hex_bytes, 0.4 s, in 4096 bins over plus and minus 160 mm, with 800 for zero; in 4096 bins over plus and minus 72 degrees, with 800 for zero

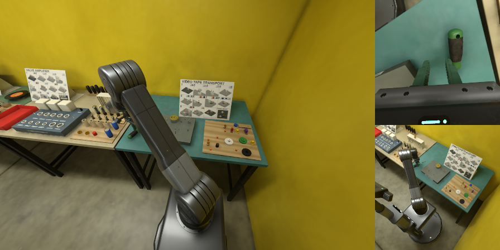R -346 614 601, 0 100 0, -87 0 50, 31. Base. Head 8 43. Camera 1527, 0 69 72, 100 0 0

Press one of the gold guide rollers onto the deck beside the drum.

64D39478E7F88028B0B8D800800800800800
